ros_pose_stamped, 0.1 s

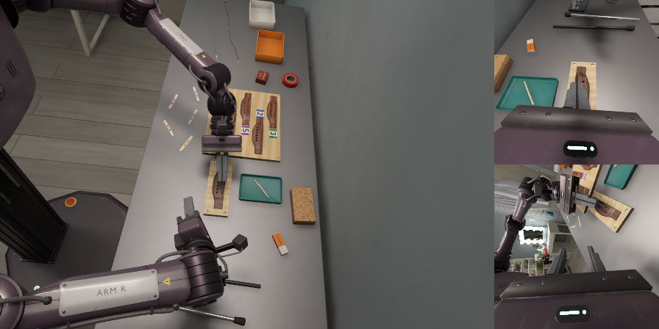R 526 -121 949, -24 88 -40, 36 -30 -88, 40. L 587 37 852, 11 -78 -61, -99 -5 -12, 2. Camera 594 -471 1675, 6 56 -82, 99 5 11
right_pose: {position: {x: 0.5258, y: -0.1211, z: 0.9490}, orientation: {x: -0.806, y: -0.223, z: -0.001, w: 0.549}}
right_gripper: {position: 0.0398}
left_pose: {position: {x: 0.5874, y: 0.0367, z: 0.8516}, orientation: {x: 0.631, y: -0.638, z: 0.354, w: 0.262}}
left_gripper: {position: 0.0020}

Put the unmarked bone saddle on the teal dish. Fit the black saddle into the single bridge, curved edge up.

right_pose: {position: {x: 0.5258, y: -0.1212, z: 0.9490}, orientation: {x: -0.806, y: -0.223, z: -0.001, w: 0.549}}
left_pose: {position: {x: 0.5873, y: 0.0365, z: 0.8498}, orientation: {x: 0.631, y: -0.639, z: 0.354, w: 0.262}}
left_gripper: {position: 0.0000}
